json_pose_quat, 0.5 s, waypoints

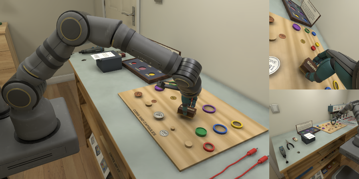R 547 -197 42, 0 0 -100, 86 51 0, 29, tips 13 18 104, 17 59 105, 3 60 105. Base. Camera 130 -636 456, 38 78 -50, 90 -44 0
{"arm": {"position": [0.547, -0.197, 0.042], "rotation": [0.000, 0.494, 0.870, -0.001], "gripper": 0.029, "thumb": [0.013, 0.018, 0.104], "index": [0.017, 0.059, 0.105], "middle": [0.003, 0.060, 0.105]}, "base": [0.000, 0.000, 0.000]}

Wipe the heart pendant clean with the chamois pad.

{"arm": {"position": [0.530, -0.110, 0.135], "rotation": [0.000, 0.493, 0.870, -0.001], "gripper": 0.014, "thumb": [0.014, 0.034, 0.100], "index": [0.017, 0.048, 0.102], "middle": [0.004, 0.054, 0.104]}}
